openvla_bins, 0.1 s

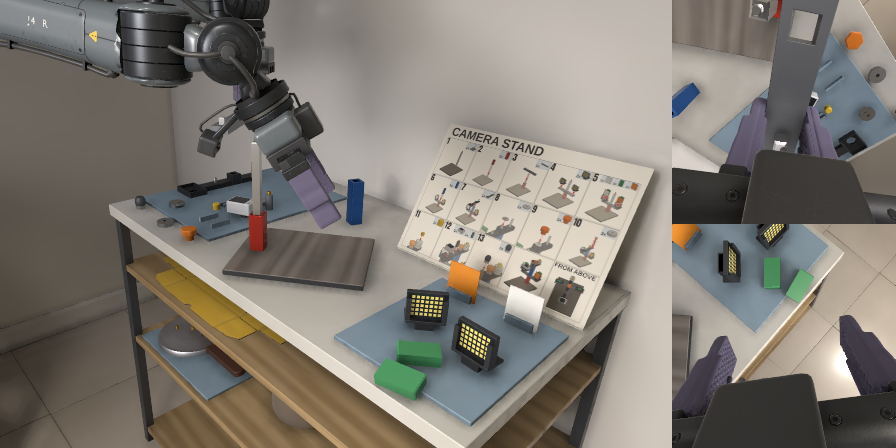R -15 -31 668, 50 78 38, 7 39 -92, 94. L -178 -239 1090, -3 92 39, -99 -9 13, 31. Base. Camera 511, 4 -92 -39

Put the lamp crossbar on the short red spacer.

128 128 128 128 128 128 255 131 129 128 128 128 128 0 128 128 128
